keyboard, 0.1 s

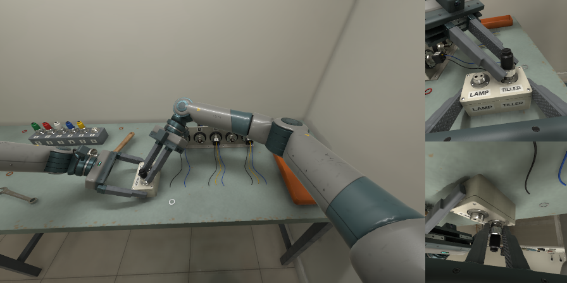R -220 451 338, -49 57 -66, 80 -3 -60, 27. L -236 494 359, 88 47 8, 9 0 -100, 120. Base. Head -5 41. Camera 1322, 0 66 75, 100 0 0

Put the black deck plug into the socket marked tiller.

R> r1 z17 L> x10
